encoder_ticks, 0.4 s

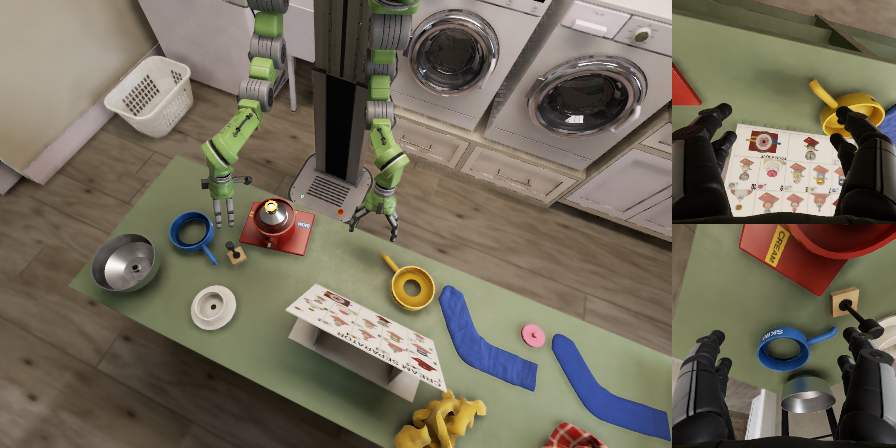R joints -15 31 36 45 34 -131 16, 663 -105 155, 18 -20 -96, 74 67 0, 126, tips 18 -74 147, 18 74 146, -18 74 146, -18 -74 146. L joints 25 -17 67 71 47 -120 -62, 530 376 143, 39 7 -92, -18 98 0, 117, tips 18 66 147, 18 -66 146, -18 -66 147, -18 66 147. Torso joints 768. Base. Camera 981 417 1080, -40 -15 -90, -41 91 3
1879,2403,2457,2560,2431,556,2231,126,18,-74,147,18,74,146,-18,74,146,-18,-74,146,2328,1849,2811,2852,2578,684,1347,117,18,66,147,18,-66,146,-18,-66,147,-18,66,147,768,0,0,2048

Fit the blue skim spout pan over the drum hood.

1932,2358,2415,2657,2377,667,1932,126,19,-74,146,18,74,146,-18,74,146,-18,-74,146,2438,2030,2700,2727,2559,786,1211,117,18,66,147,18,-67,146,-18,-67,147,-18,66,147,768,0,0,2048
